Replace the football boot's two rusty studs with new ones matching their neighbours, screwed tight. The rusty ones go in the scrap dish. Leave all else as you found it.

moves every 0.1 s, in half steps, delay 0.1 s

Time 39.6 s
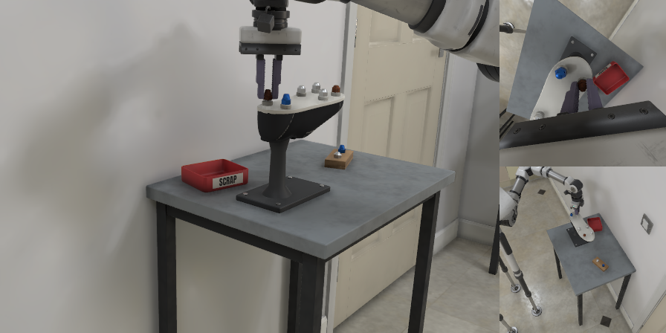C517 R512549526500600500402500481016e512486436

R500502500501388498500
R500502500500390500500e498506501
R500502500500390500500e498508501
R500502500501388498500e500500500
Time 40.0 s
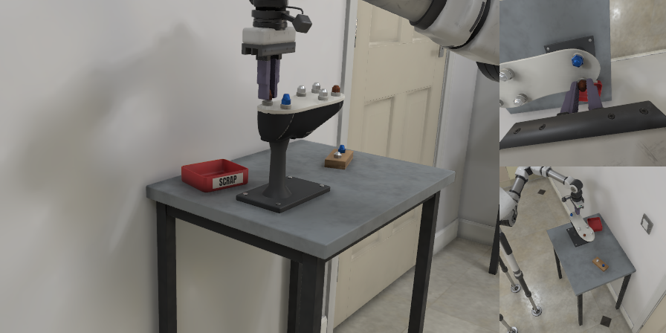C517 R512549526500600500449500414016e512486436

R500502500501388498500e498508501
R500502500498390499500
R500502500498390499500e503490503
R500502500500388500500e498506499
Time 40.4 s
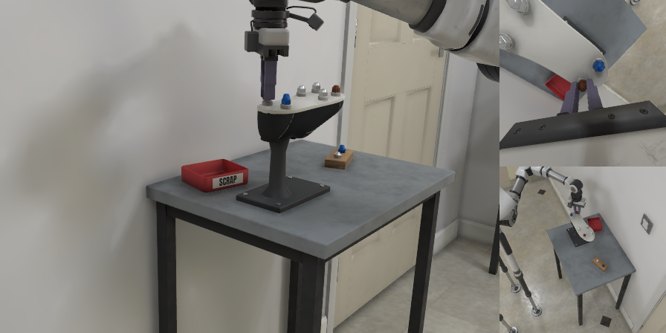C517 R512549526500600500529500404016e512486436

R500502500500388500500
R500502500500396500500e504486499
R500498500500436500500
R500496500500478500500
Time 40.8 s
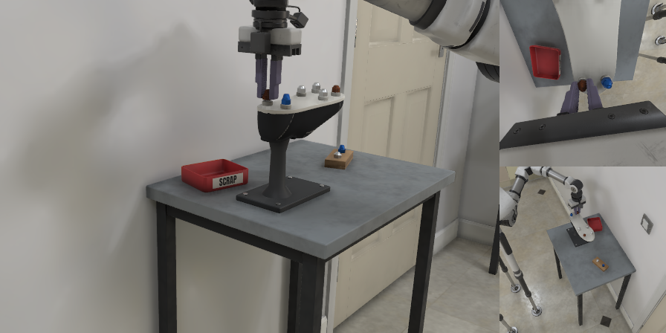C517 R512549526500600500585500448016e512484436

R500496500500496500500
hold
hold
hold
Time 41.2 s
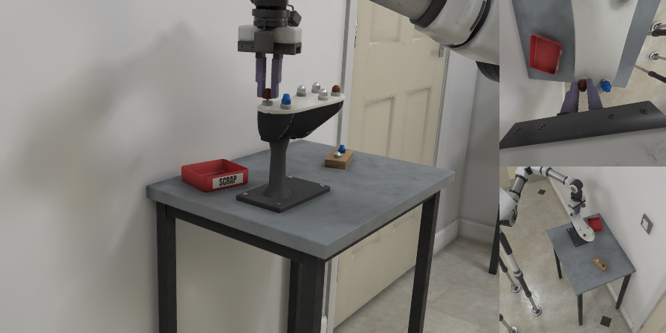C517 R513548526500600500594500465016e513483436

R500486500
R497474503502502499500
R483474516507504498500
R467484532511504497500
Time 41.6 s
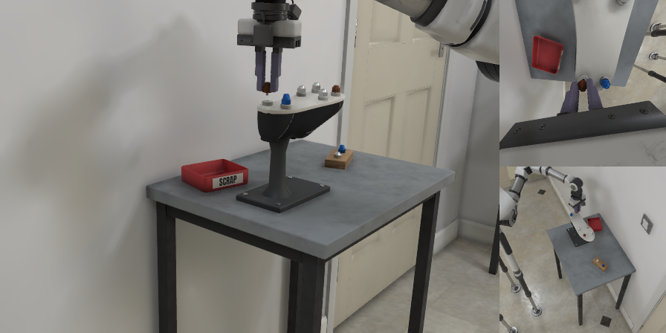C517 R512545527500600501593500464016e513483436

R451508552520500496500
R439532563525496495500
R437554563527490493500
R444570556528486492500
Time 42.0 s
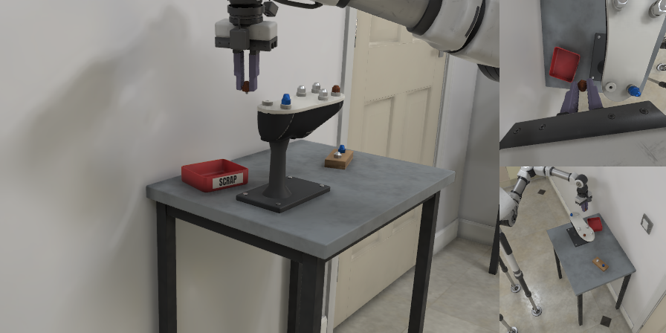C517 R501548538504599516594502465016e511489439

R452582548526484491500
R460588542526484489500
R471594535526484489500
R477596527526486489500
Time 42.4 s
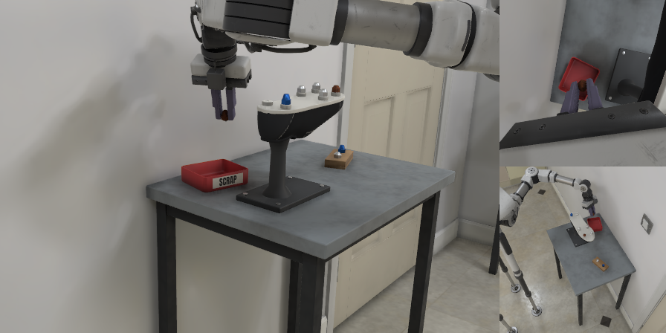C517 R491566548509593535597500476016e507505440

R484596520526488489500
R488592513524490490500e507592475
R495578509519492491500
R498562506514494494500
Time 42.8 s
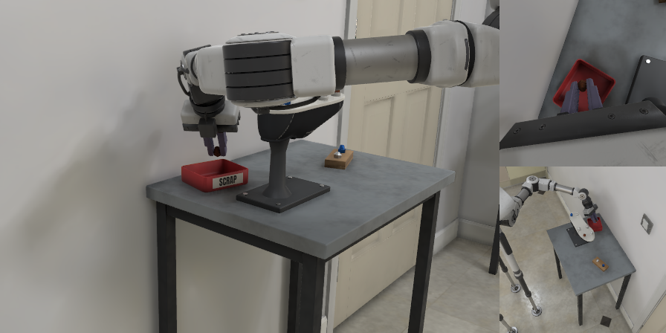C517 R488587552512585552599496484016e507524436

R499544502
R500528500
R500514500500500500500
hold
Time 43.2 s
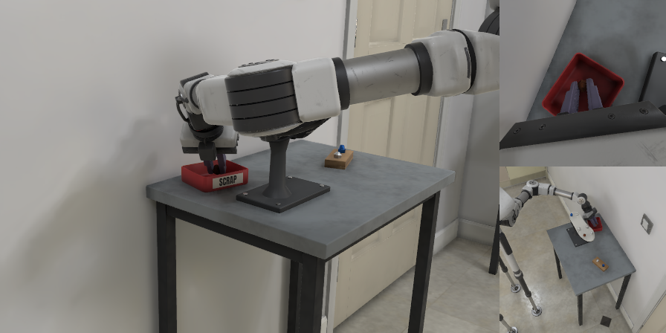C517 R488595553512582556599495486016e509532435

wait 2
R500502500
R500506500
R502508501
R502508501
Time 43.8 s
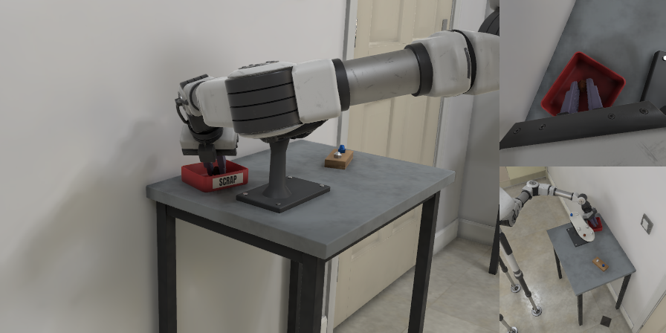C517 R488596553513582556599495486016e509533435

R500508500
R500510500
R500510500
R500500500
